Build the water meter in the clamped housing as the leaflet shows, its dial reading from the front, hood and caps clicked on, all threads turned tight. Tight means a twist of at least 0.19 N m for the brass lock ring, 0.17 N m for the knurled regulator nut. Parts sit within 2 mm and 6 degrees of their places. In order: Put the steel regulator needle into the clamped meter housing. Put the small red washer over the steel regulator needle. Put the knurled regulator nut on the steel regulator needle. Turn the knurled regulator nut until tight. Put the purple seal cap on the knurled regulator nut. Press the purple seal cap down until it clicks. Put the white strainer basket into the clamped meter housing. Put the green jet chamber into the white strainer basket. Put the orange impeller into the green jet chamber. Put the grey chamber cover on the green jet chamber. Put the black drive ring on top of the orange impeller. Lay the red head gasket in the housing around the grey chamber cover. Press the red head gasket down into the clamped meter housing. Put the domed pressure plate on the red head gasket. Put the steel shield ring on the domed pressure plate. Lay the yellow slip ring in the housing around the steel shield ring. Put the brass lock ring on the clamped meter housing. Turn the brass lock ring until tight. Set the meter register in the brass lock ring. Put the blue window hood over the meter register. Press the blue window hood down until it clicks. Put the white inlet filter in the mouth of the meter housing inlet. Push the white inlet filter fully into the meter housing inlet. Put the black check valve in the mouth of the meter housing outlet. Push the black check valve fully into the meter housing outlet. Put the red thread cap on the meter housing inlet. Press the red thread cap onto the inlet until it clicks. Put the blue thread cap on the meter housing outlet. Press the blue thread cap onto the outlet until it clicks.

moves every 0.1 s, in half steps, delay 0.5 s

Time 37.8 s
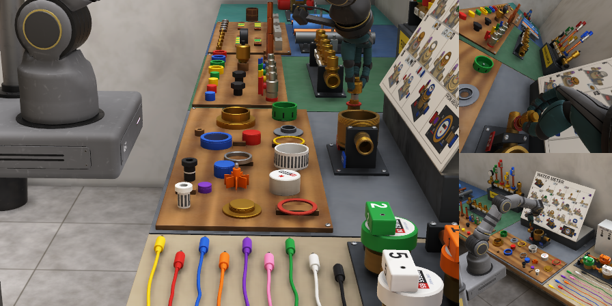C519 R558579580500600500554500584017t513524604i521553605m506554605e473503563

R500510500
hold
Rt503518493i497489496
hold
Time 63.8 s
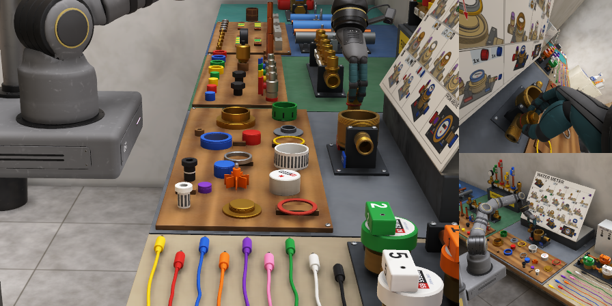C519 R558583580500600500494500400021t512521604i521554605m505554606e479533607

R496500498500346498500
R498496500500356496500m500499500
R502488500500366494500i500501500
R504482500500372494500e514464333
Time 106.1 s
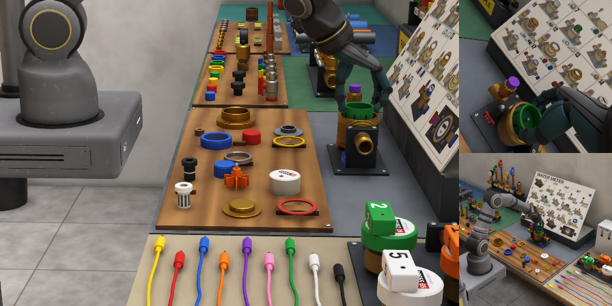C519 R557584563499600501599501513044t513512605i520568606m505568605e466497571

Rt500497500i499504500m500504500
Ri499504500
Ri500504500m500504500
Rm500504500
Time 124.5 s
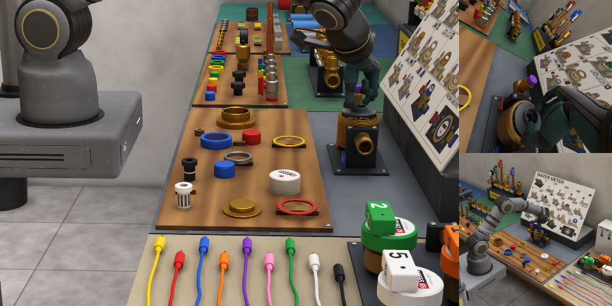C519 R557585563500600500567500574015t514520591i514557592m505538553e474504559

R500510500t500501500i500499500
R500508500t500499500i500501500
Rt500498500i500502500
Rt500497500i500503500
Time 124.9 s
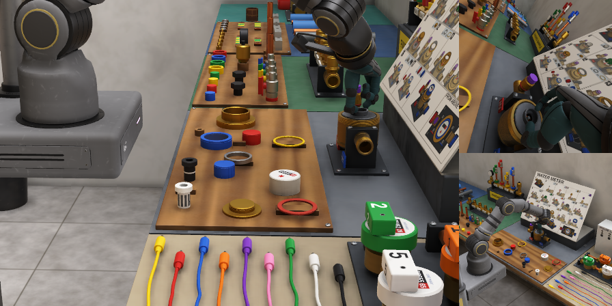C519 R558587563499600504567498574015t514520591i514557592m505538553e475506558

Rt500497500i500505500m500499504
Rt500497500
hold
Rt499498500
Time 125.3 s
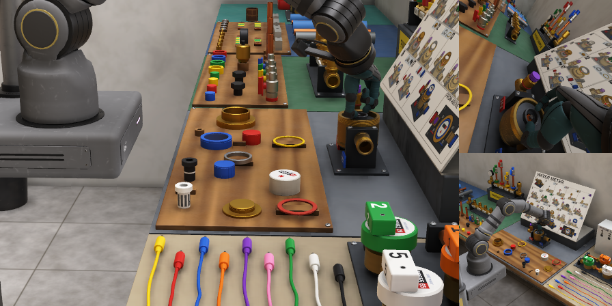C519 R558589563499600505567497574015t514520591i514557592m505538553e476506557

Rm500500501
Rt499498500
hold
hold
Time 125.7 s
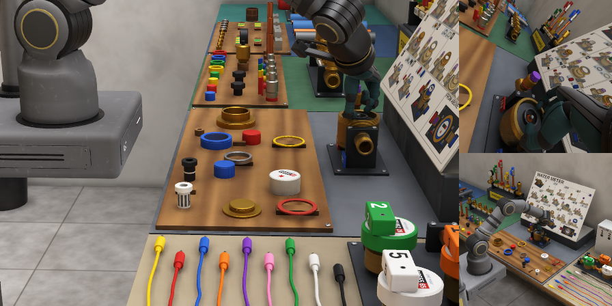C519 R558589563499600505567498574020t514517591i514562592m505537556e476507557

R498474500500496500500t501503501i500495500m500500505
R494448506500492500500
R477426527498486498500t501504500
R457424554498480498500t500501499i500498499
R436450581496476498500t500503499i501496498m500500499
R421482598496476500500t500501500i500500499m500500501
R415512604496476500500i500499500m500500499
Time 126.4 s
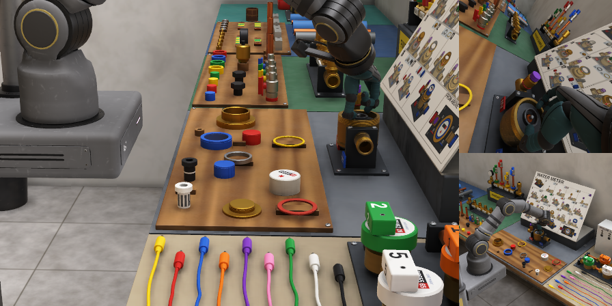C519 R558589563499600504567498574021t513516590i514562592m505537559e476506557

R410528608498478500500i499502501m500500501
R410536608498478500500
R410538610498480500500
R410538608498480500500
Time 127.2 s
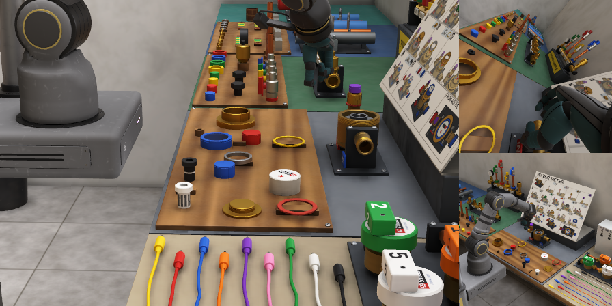C519 R539581585500600501551499586014t514520590i514558591m505537562e462494565

R410540608500480500500
R411540606500476502500
R415542604500474502500
R425546588500478500500
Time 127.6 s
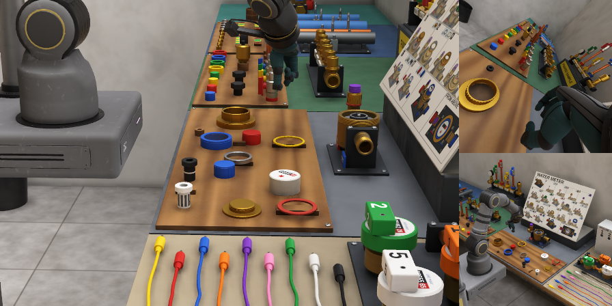C519 R526587602500600500541500591015t514520590i514558592m505537563e457491569

R440546569
R462534544
hold
hold
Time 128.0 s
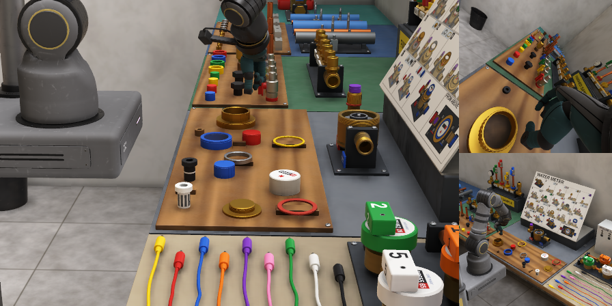C519 R512593619500600500531500595015t514520590i514558592m505537563e456491573

hold
hold
hold
hold
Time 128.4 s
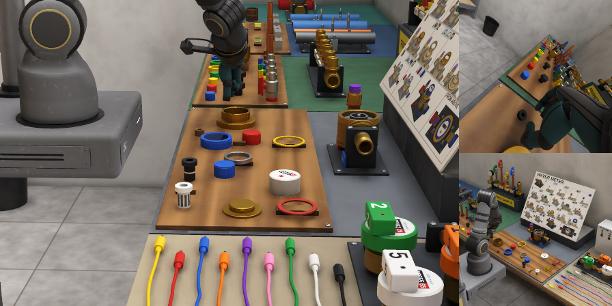C519 R502600631500600500522500597015t514520590i514558592m505537563e459493575

R502508500502498502500
R502518500
R502526500
R502530500t500503500i500497500
R502522500t501505500i501495500
R502516498
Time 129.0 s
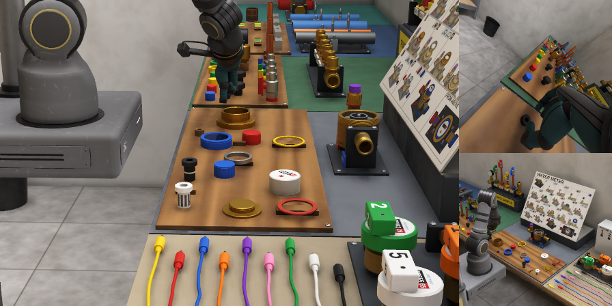C519 R501601632500600500522500598015t514520590i514558592m505537563e460493576

Ri500495500
Rt500502500i500495500
Rt500501500i501495500
Rt500499499i501499499m500500499
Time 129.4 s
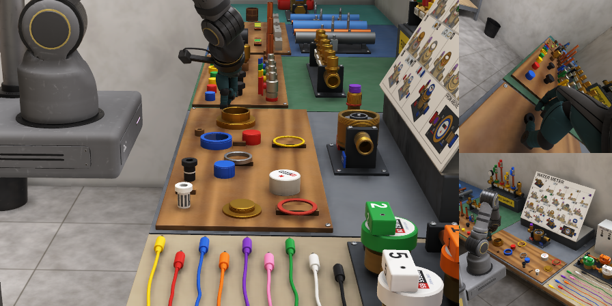C519 R501605632499600500521500598013t514522590i514557592m505537563e463495576

Rt500502498i500498498m500500497
R500500500i500498498
Rt500504499i500497499m500500497
Rm500500497
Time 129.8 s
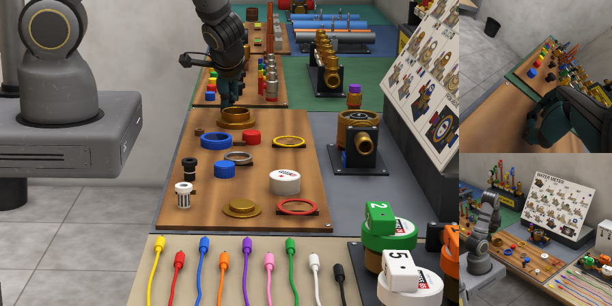C519 R501606632500600500521500598007t515525591i515552592m505537563e465496575

hold
Rm500500497
hold
hold
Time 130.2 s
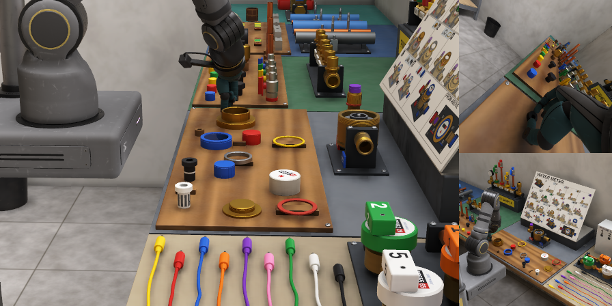C519 R501606632500600500521500598007t515525590i515551591m505537560e465496575

R506478494t501503499m500501498
R515456483
R534440458
R554436431t501504498i501496499
R571442409
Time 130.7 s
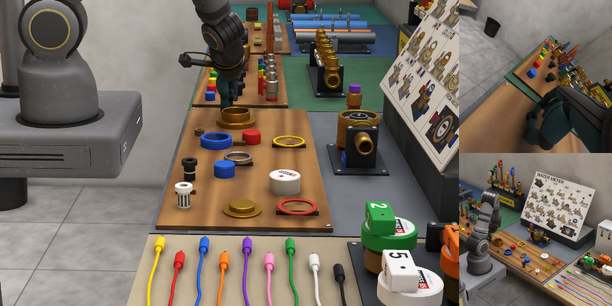C519 R501606633500600500521500598007t514525590i515551591m505537556e465496575

R579450398
R584456392
R586460390
R586460390
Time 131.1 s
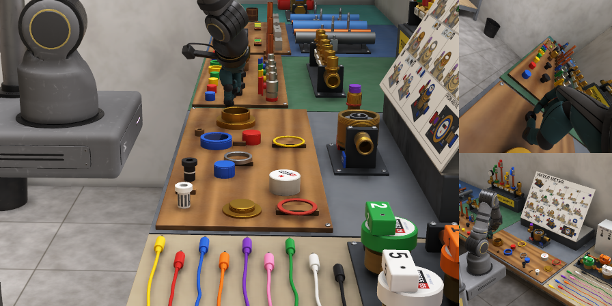C519 R504600630500600501521499598007t515525591i515551591m505538554e461494575

R586462390
R586462390
R586462390
R586462388
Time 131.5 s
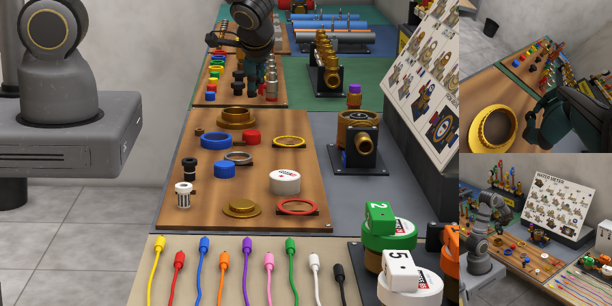C519 R516593615500600501521499598007t515525590i515551592m505538554e459492572

R586464388
R586464390e549540474
R586466390
R586474390
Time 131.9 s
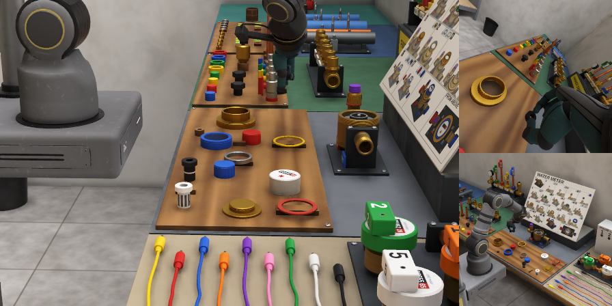C519 R529587599499600501521499598007t515525590i515551592m505538554e463494568

R583490394
R568518413
R549542434498502498500
R528540461
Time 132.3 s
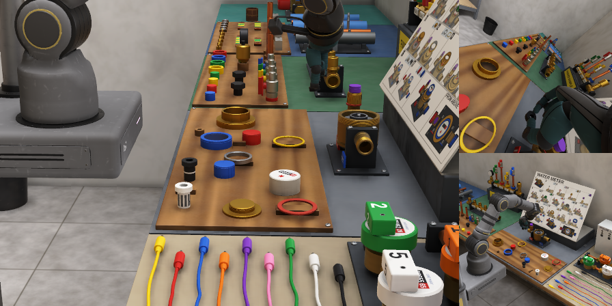C519 R543581582499600501521500598007t515525590i515551592m505538554e469499563

R515526483
hold
R502504498
hold
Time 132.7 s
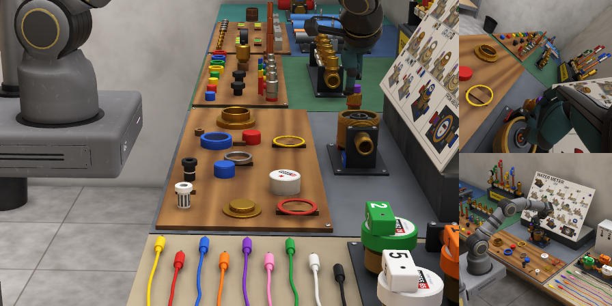C519 R555580567499600501521500598007t515525590i515551592m505538554e479509558

hold
hold
hold
R500500498504500504500
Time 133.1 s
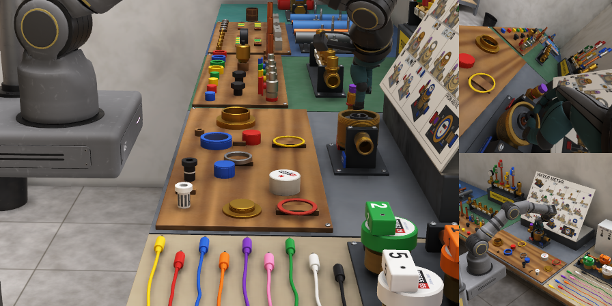C519 R557585564500600500522500598007t515525590i515551592m505538554e482515556

R502504498507500510500
R502508496513500519500
R504510496515500523500
R504510496513500521500
R504512498
R502514500
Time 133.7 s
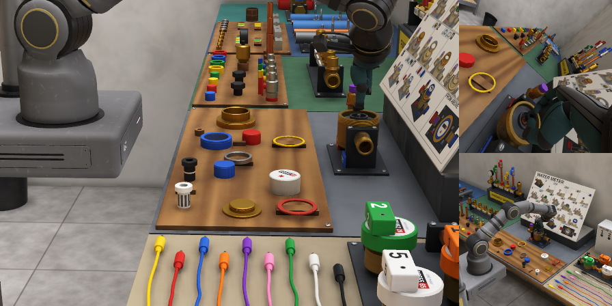C519 R557585563500600500522500598007t515525590i515551592m505538554e482515556

R500514502t500502500i500497499
R500510502502500502500t500501500i500499500
Rt500499500i500501500
Rt500498500i500502500
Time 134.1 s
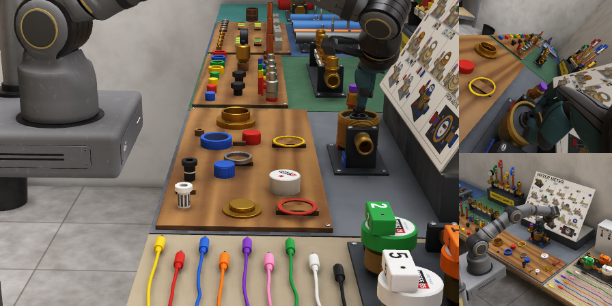C519 R558586563490599507522496597007t515525590i515551592m505538554e486523554

Rt500497500i500503500
R500500498t499496500i499506500m500499503
Rt499499500i499505499m500500505
Rm500500505
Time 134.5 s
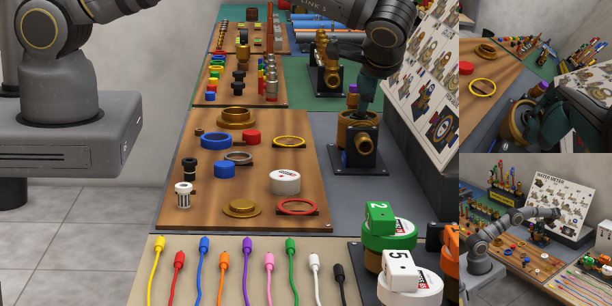C519 R558588563487599508522495597007t515525591i515550592m505538554e488526553

Rm500500505
hold
hold
R493480490498498498500t500502500i500498500m500500501
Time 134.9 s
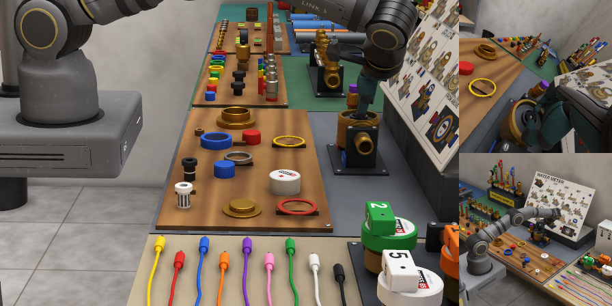C519 R558589564486599509522494597011t515522590i515554592m505537555e488527553

R485466473496496494500t500503499i500498499
R465468442495494490500t500502500i500498500
R446486413491490486500t501500500
R433506391491490484500t500502499i500497499m500500499
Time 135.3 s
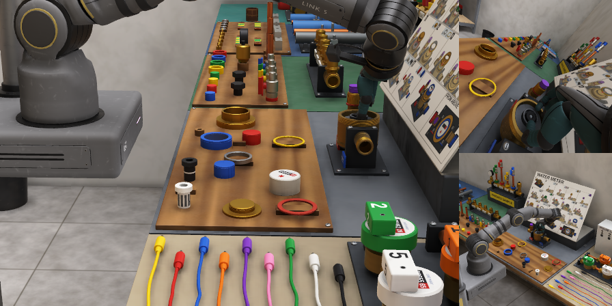C519 R558589563486599509522494597013t514522591i514557591m505537561e488527553

R428520380491488484500t500499500i500500501m500500501
R426530378491488486500t500501499i500498499m500500499
R426534378493490490500t500500501i500499501m500500501
R426536378494490494500t500501500i500498499m500499500e478502459
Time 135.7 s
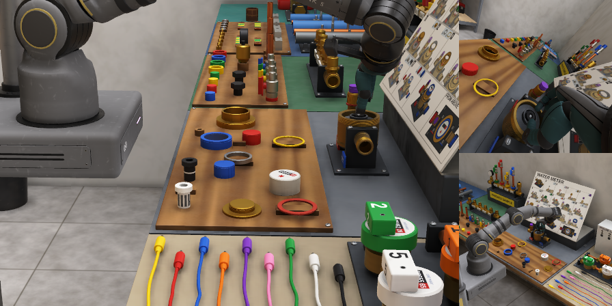C519 R556585560489599507521495598010t514524590i514556591m505537562e486523552

R426536378498490496500t501503499i501497499m500500498e484516455
R428538378500488500500t500501500i500500501m500500501
R430540380500488500500t500500501i500501501m500500501
R439544397500490500500t500499501
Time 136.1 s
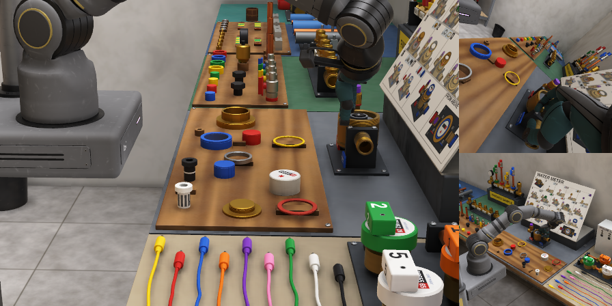C519 R546587543497600502515498599009t514525590i515554591m505537562e480516546

R452544417
R469532448498496500500
hold
R493508490
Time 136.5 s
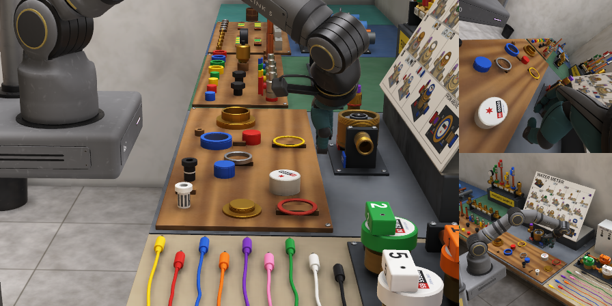C519 R535593524500600500509500600005t515527590i515552591m505536561e477517539

hold
hold
hold
hold
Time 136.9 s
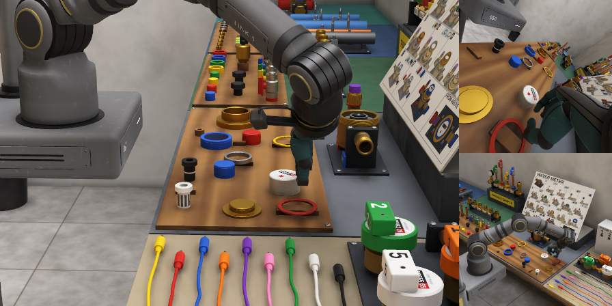C519 R527599510500600501505499600007t515526591i515553592m505536562e476523532

R502498498498514504500
R502498494496530508500
R500498492493542512500
R500498492491548512500
R500498492491550512500
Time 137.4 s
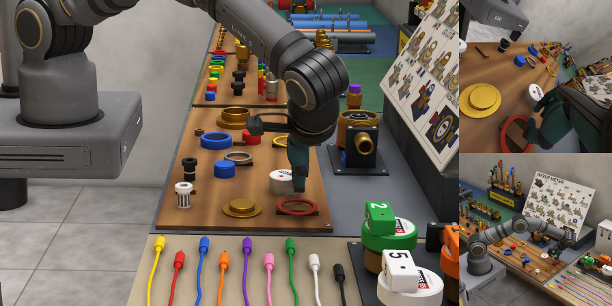C519 R526600509500600500504500600007t515526591i515553592m505536562e476524532

R500496492491552512500
R501496490491552512500
R502496490491550512500
R502498490491550514500
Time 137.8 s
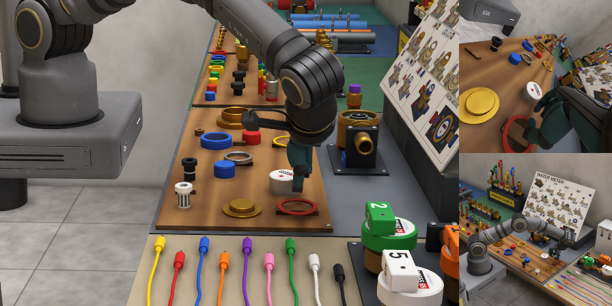C519 R526600508496600498519503598007t515526591i515553592m505536562e475522532

R502498492491550514500
R500498492491550512500
R501496490491550512500
R501498490491550512500
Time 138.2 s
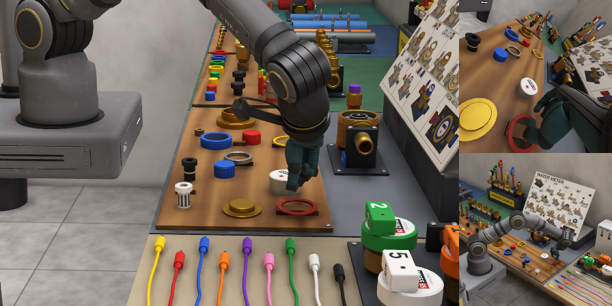C519 R526600506489599495544509589007t515526591i515553592m505536562e474518534

R501498490491552512500
R501498490491552512500
R501498490491550512500
R501498490491550514500
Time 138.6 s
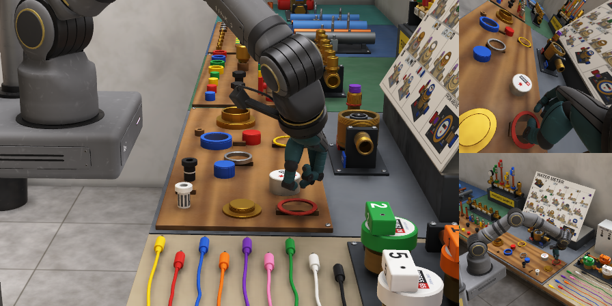C519 R526600505481598495565517574007t515526591i515553592m505536562e473515537

R502498490491550514500e511492529
R501498490492550510500e509490528
R501496488490552505500
R499496488490552501500
